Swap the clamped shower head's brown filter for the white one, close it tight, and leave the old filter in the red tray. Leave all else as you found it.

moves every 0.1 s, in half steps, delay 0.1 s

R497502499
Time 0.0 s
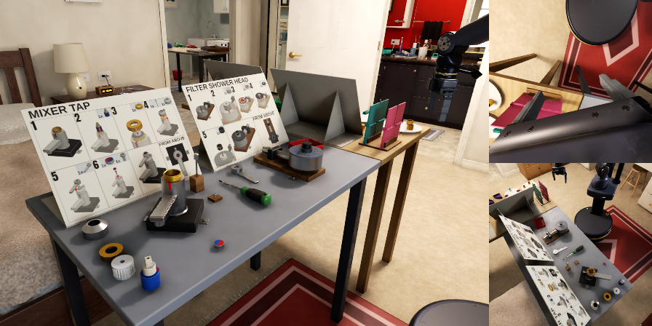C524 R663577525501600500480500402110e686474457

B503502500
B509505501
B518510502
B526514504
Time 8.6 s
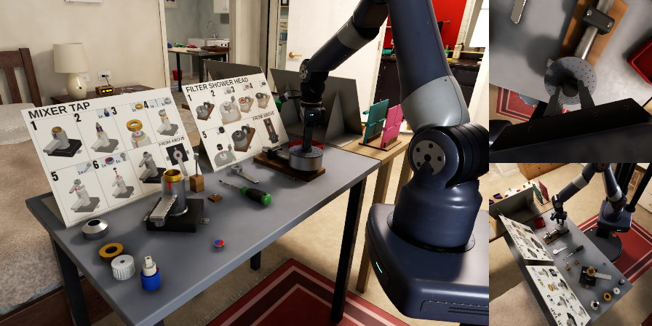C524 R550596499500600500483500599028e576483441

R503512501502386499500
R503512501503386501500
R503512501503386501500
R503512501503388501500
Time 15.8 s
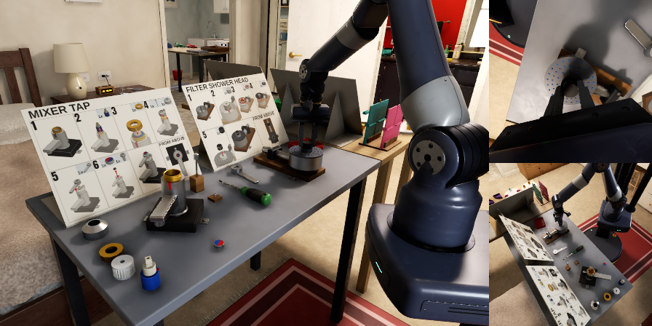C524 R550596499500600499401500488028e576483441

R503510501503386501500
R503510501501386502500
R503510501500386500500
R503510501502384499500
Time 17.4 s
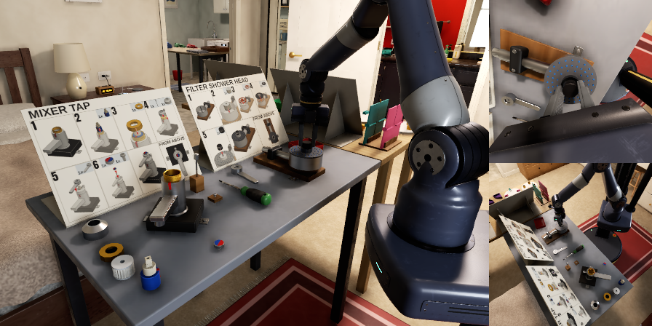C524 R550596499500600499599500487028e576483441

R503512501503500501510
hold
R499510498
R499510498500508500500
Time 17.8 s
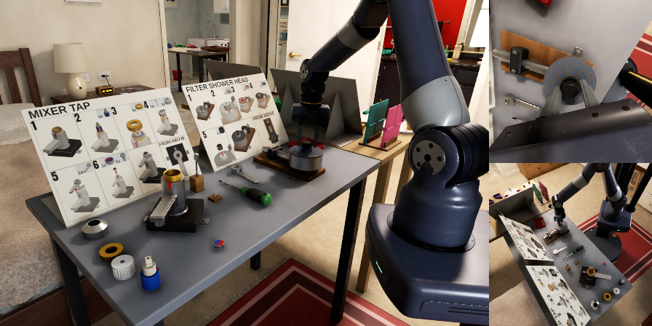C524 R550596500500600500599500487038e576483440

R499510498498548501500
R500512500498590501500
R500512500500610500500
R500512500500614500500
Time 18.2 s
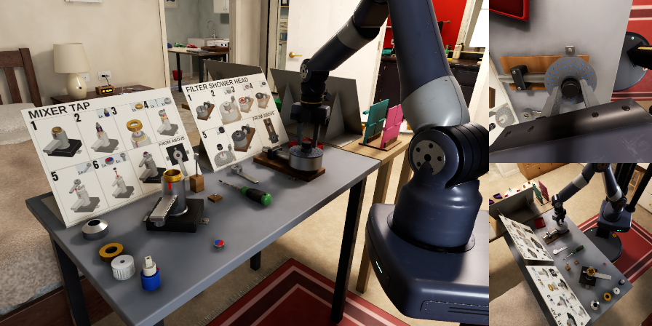C524 R550596500500600500583500444038e576483441

R499510498500616500500
R502510499498612501500
R502512499498614501500
R500512500499614498500
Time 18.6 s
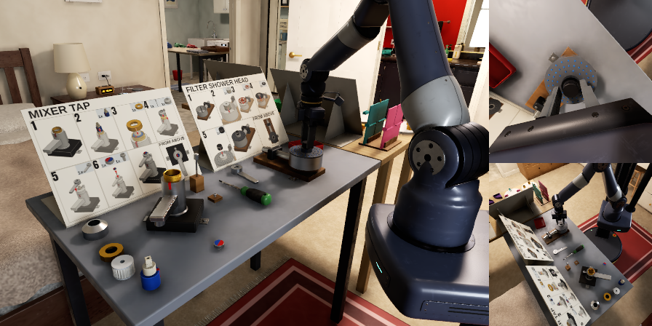C524 R550595500499600500511500401038e576483440

R499512498499614498500
R499510498500614500500
R502510499498616501500
R500512500498614501500
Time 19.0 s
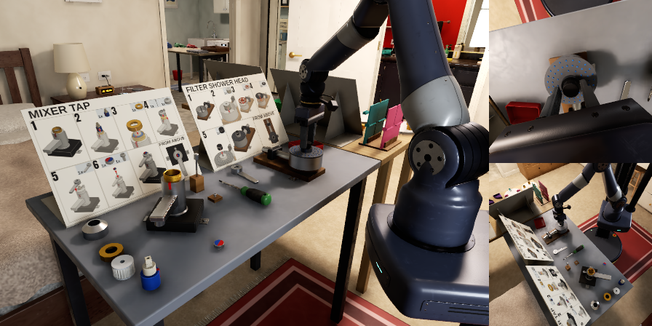C524 R550595500500600500424500435038e576483441

R500512500500614500500
R499510498500612500500
R501510497500614500500
R501512497500616500500
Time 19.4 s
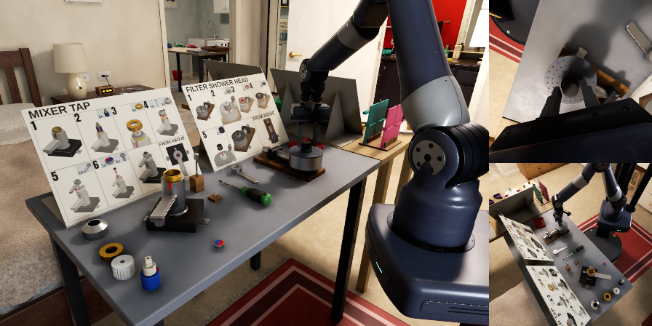C524 R550595500500600500400500505038e576483441

R500512500500614500500
R500512500500614500500
R500512500498614501500
R499510498498614501500
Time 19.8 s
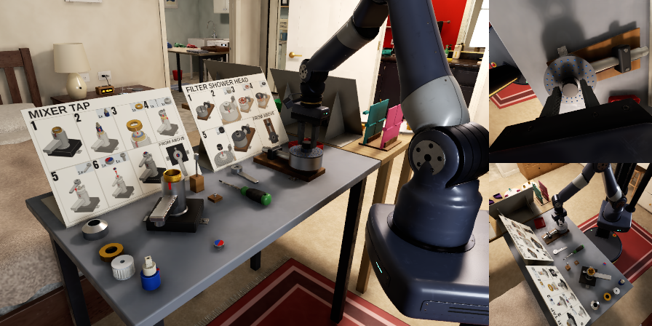C524 R550596500500600500439500579038e576483441

R502510499500614500500
R502510499500614500500
R499512498500614500500
R499512498500604500500
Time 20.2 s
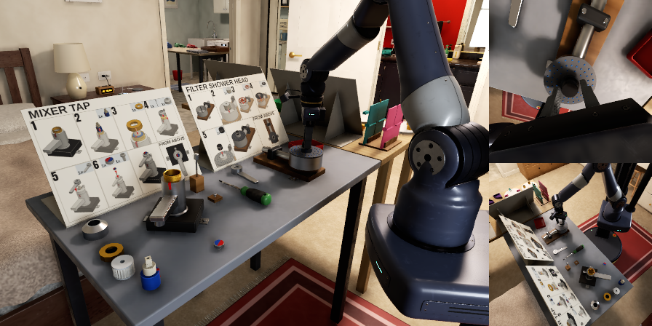C524 R550595500500600500522500598038e576483441

R500512500500564500500
R502510499500524500500
hold
hold
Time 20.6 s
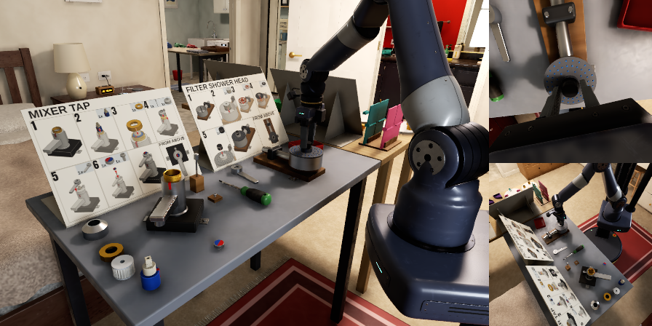C524 R550595500500600500558500581038e576483441

R500512500500498500481
hold
hold
hold
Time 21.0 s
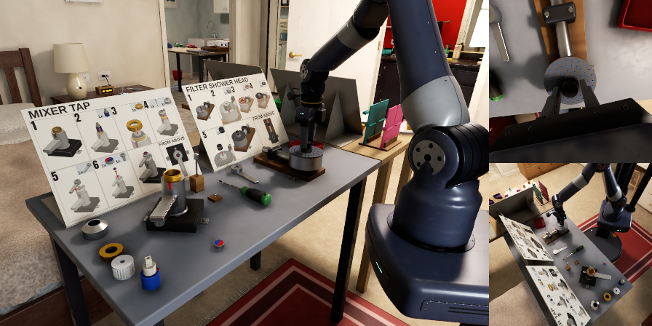C524 R550596500500600500558500582038e576483441

hold
hold
hold
hold
R501510502502492499500
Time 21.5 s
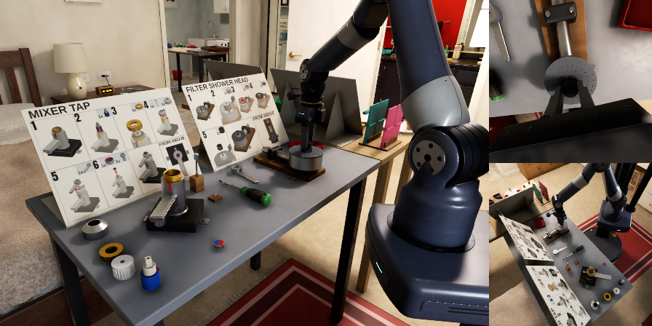C524 R550596499500600500558500582028e576483441

R501510502502452499500
R501510502502410499500
R501510502502390499500
R501510502503384501500
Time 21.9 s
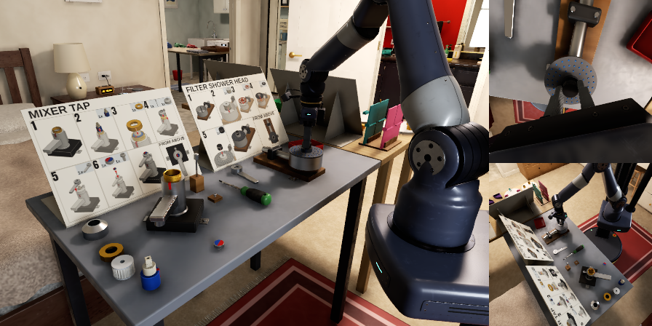C524 R550596499500600499516501599028e576483441

R501510502503386501500
R501510502503386501500
R501510502503382501500
R503510501503382501500
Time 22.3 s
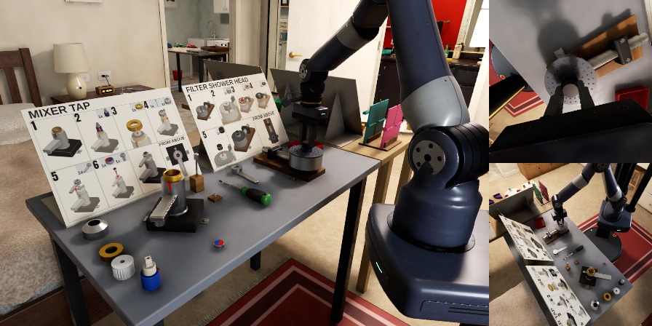C524 R550596500500600499435501576028e576483441

R503510501503386501500
R500510500503384501500
R500510500503384501500
R502510499501384502500
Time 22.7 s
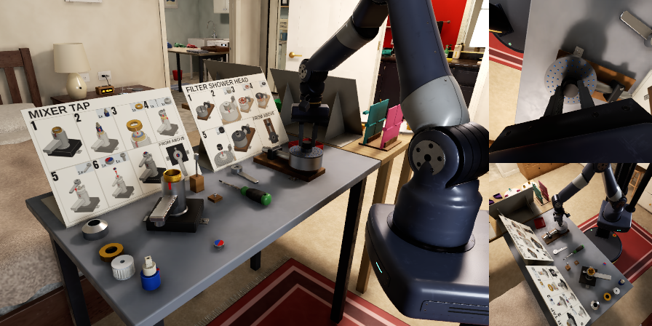C524 R550595500501600500400501499028e576483441

R503510501501386502500
R503510501501386502500
R502510499501388502500
R502510499501386502500
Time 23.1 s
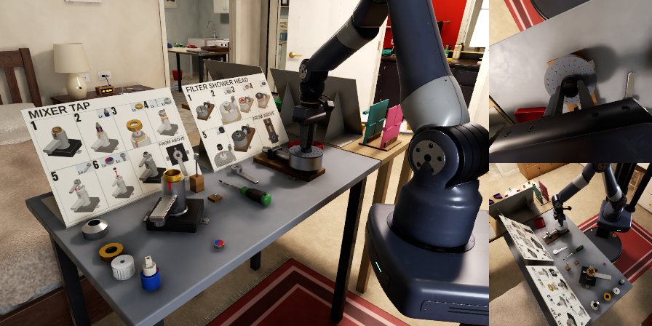C524 R550595500500600500436500423028e576483440

R502510499500386500500
R503510501500384500500
R503510501500386500500
R503510501502386499500
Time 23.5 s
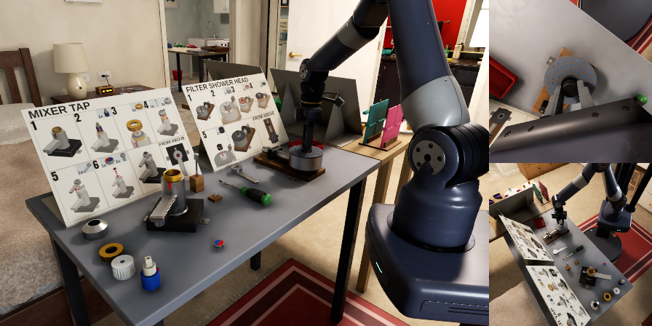C524 R550595499500600500527500404028e576483441

R503510501502386499500
R503510501502388499500
R503510501503384501500
R503510501503394501500
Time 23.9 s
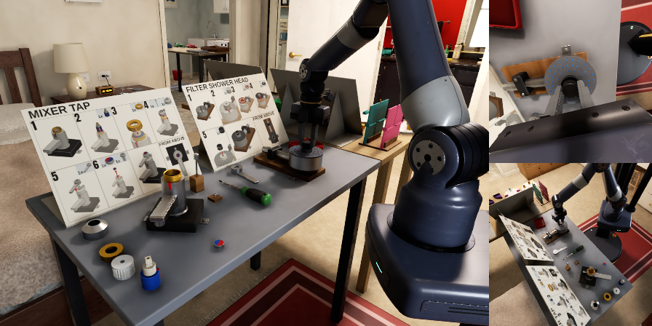C524 R550595499500600500586500449028e576483440

R503510501503434501500
R503510501501476502500
hold
hold
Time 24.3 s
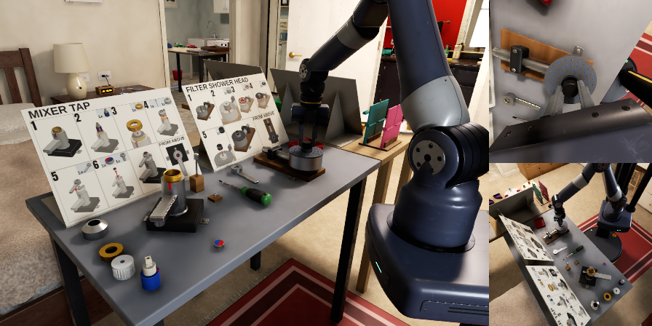C524 R550595499500600500599500487028e576483440

R503510501500502500514
R503510501500502500510
R500512500
R499512498
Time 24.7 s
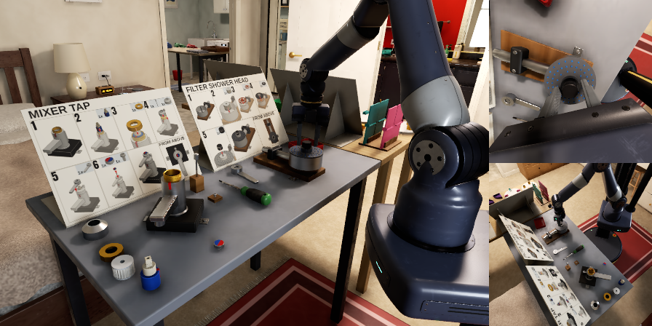C524 R550595500500600500599500487038e576483441

R499512498501508502500
R499512498500548500500
R502510499500590500500
R500510500500610500500
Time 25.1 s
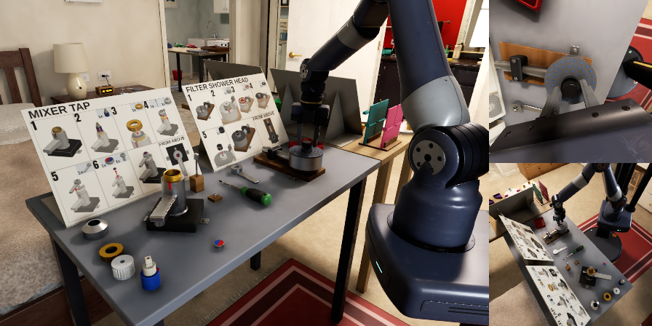C524 R550595500500600500593500462038e576483441

R499510498500612500500
R499512498500614500500
R502512499498614501500
R500512500498614501500
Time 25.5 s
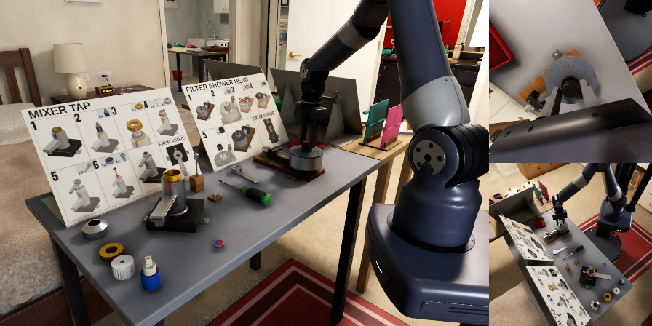C524 R550595500500600500522500403038e576483440

R500512500499616498500
R499510498499614498500
R501510497498612501500
R502510499499614503500
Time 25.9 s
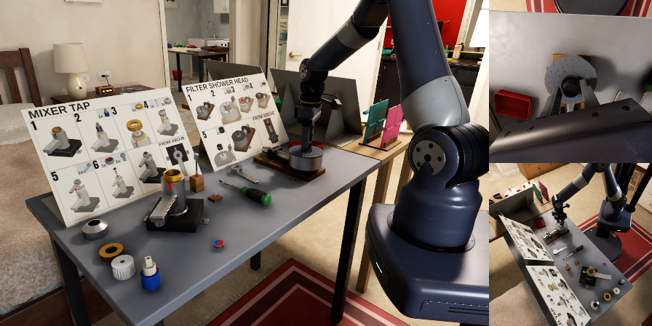C524 R550595500500600500448500414038e576483440

R500512500500614500500
R500512500500614500500
R499512498500614500500
R501510497498614501500
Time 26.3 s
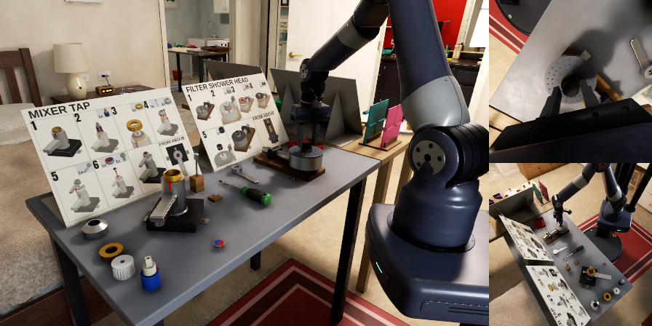C524 R550595500500600500401500484038e576483440

R500510500498614501500
R500512500500614500500
R502512499500614500500
R501510497500616500500
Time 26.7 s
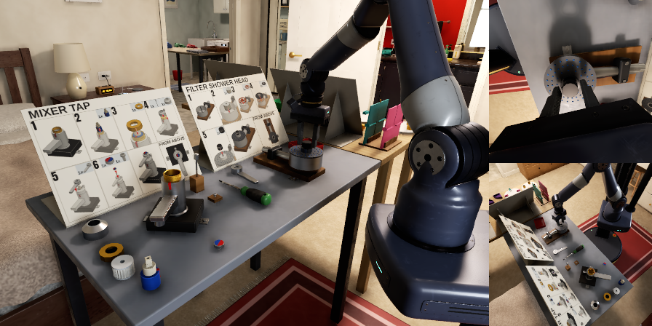C524 R550595500500600500424500565038e576483440

R500510500498614501500
R500512500498614501500
R500512500500614500500
R499512498500614500500
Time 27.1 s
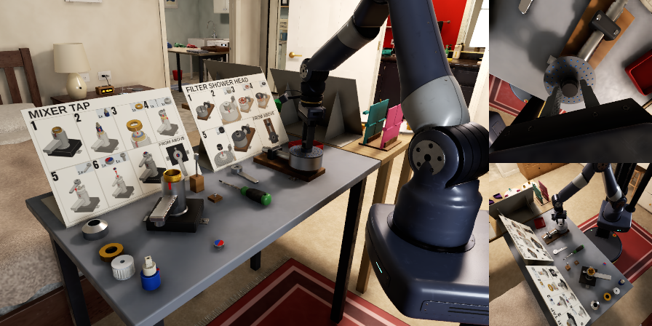C524 R550595500500600500500500600038e576483441

R499510498500606500500
R502510499500564500500
R502512499500524500500
hold
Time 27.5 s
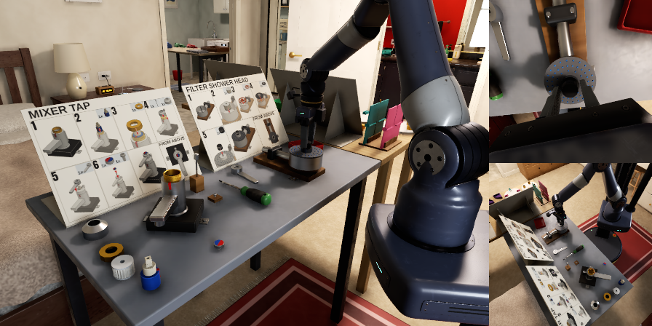C524 R550595500500600500558500581038e576483440

hold
R499510498500498500481
hold
R500510500500500500500
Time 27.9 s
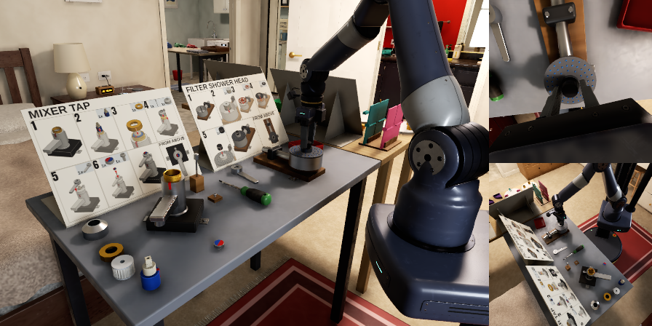C524 R550595499500600500558500582029e576483440

hold
R501512502500492500500
R501512502500452500500
R501510502502410499500
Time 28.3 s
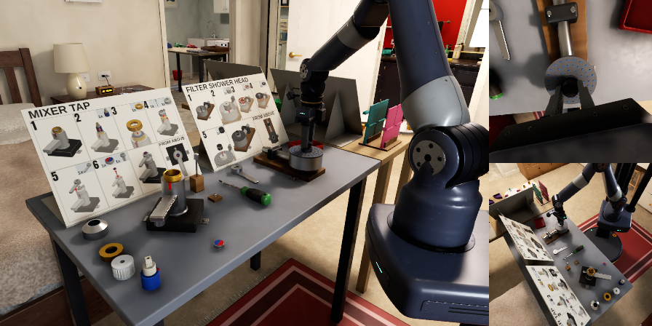C524 R550595499500600500552500586028e576483440

R501510502502390499500
R500510500500384500500
R500510500502384499500
R500510500503386501500
